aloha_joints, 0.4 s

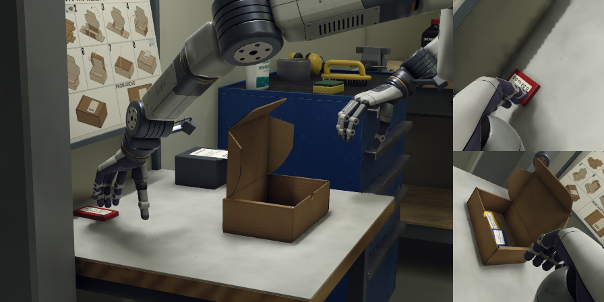R joints -4 86 -48 138 -10 -13 62, 320 -199 146, 21 23 -95, 63 72 31, 61, tips 15 9 125, 21 85 126, 4 84 125, -12 85 122, -27 87 110. L joints 76 26 -117 56 90 -19 11, 697 183 44, 0 0 -100, -90 44 0, 96, tips 15 12 123, 21 -106 124, 4 -106 126, -13 -107 121, -27 -103 103. Torso joints 801. Base. Camera -64 1410 477, 40 -89 -22, -91 -41 1
[1.332, 0.458, -2.050, 0.984, 1.574, -0.327, 0.198, 1.00, 0.015, 0.012, 0.123, 0.021, -0.106, 0.124, 0.004, -0.106, 0.126, -0.013, -0.107, 0.121, -0.027, -0.103, 0.103, -0.061, 1.502, -0.835, 2.406, -0.180, -0.225, 1.075, 0.63, 0.015, 0.009, 0.125, 0.021, 0.085, 0.126, 0.004, 0.084, 0.125, -0.012, 0.085, 0.122, -0.027, 0.087, 0.110, 0.801, 0.000, 0.000, 0.000]

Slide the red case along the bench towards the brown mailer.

[1.219, 0.340, -1.892, 0.725, 1.744, -0.390, -0.103, 1.00, 0.015, 0.012, 0.123, 0.021, -0.105, 0.124, 0.004, -0.106, 0.126, -0.013, -0.107, 0.121, -0.028, -0.104, 0.103, -0.063, 1.502, -0.835, 2.410, -0.184, -0.229, 1.076, 0.63, 0.015, 0.009, 0.125, 0.021, 0.085, 0.126, 0.004, 0.084, 0.125, -0.012, 0.085, 0.122, -0.027, 0.087, 0.110, 0.801, 0.000, 0.000, 0.000]
